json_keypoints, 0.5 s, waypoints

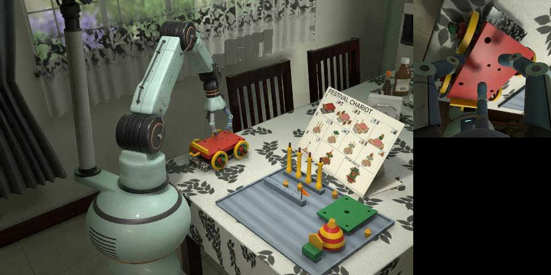R 519 82 114, -5 -17 -98, -26 -95 18, 57, tips 0 -37 146, 31 18 147, -32 18 147. Base. Camera -853 -871 961, 71 53 -47, 57 -82 -6
{"arm": {"points": [525.2, 102.4, 232.2, 528.9, 118.5, 107.2, 508.7, 45.2, 121.0], "thumb": [0.0, -37.0, 146.5], "index": [31.4, 18.3, 146.6], "middle": [-31.7, 18.4, 146.8]}, "base": [0.0, 0.0, 0.000]}

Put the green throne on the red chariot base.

{"arm": {"points": [421.5, -53.2, 249.6, 426.4, -31.0, 125.5, 404.7, -105.3, 135.9], "thumb": [0.0, -37.5, 146.3], "index": [31.9, 18.4, 146.6], "middle": [-32.2, 18.8, 146.7]}}
